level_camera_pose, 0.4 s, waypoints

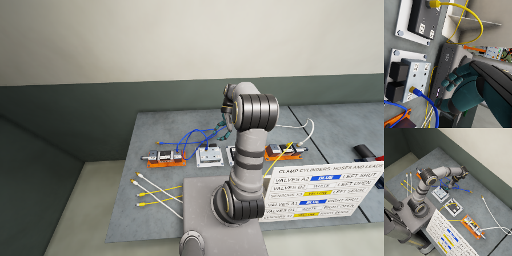R 124 536 346, -66 69 -29, 55 18 -82, 24, tips 13 21 104, 20 58 105, 5 58 105. Base. Camera 1543, 0 81 59, 100 0 0
R531634336434569471555518418024t500500500i500500500m500500500 B500500500

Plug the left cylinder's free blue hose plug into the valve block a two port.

R528631344478592468590507457025t500499500
